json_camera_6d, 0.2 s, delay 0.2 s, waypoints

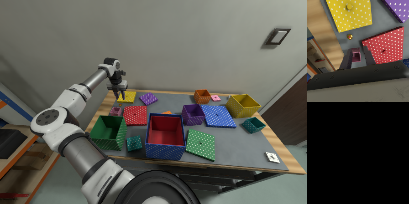R -217 -30 719, -1 73 68, 100 6 -6, 32. Base. Camera 586, 0 -72 -69
{"arm": {"position": [-0.217, -0.030, 0.719], "rotation": [0.082, -0.677, 0.731, 0.997, 0.061, -0.056], "gripper": 0.032}, "base": [0.000, 0.000, 0.000]}

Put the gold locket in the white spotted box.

{"arm": {"position": [-0.241, -0.004, 0.776], "rotation": [0.091, -0.677, 0.730, 0.996, 0.067, -0.062], "gripper": 0.032}, "base": [0.000, 0.000, 0.000]}
